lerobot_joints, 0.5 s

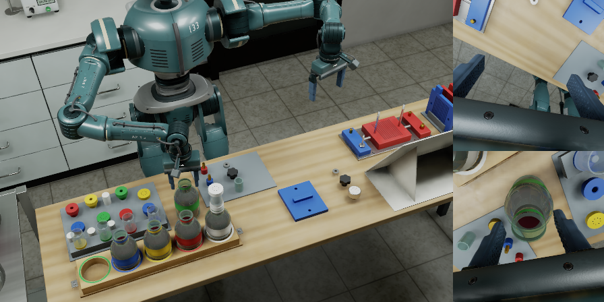R joints 80 30 -93 99 80 -83 82, 446 -94 947, 0 0 -100, -21 -98 0, 64. L joints 105 84 -91 110 -84 102 -136, 371 420 1119, 1 0 -100, 29 -96 1, 110. Torso joints 470. Base. Camera 1576 -302 2169, -69 22 -69, 33 94 -3
{"right_j1.pos": 79.7, "right_j2.pos": 30.0, "right_j3.pos": -93.2, "right_j4.pos": 98.8, "right_j5.pos": 79.9, "right_j6.pos": -83.0, "right_j7.pos": 81.9, "right_grip.pos": 59, "left_j1.pos": 105.4, "left_j2.pos": 84.1, "left_j3.pos": -91.1, "left_j4.pos": 110.3, "left_j5.pos": -83.5, "left_j6.pos": 102.2, "left_j7.pos": -136.1, "left_grip.pos": 100, "t1.pos": 470.3, "forward.pos": 0.0, "left.pos": 0.0, "turn_left.pos": 0.0}

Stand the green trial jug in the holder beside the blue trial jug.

{"right_j1.pos": 79.1, "right_j2.pos": 29.9, "right_j3.pos": -93.5, "right_j4.pos": 98.6, "right_j5.pos": 79.1, "right_j6.pos": -82.4, "right_j7.pos": 81.9, "right_grip.pos": 29, "left_j1.pos": 105.4, "left_j2.pos": 84.1, "left_j3.pos": -91.1, "left_j4.pos": 110.3, "left_j5.pos": -83.5, "left_j6.pos": 102.2, "left_j7.pos": -136.1, "left_grip.pos": 100, "t1.pos": 470.3, "forward.pos": 0.1, "left.pos": 0.0, "turn_left.pos": 0.0}
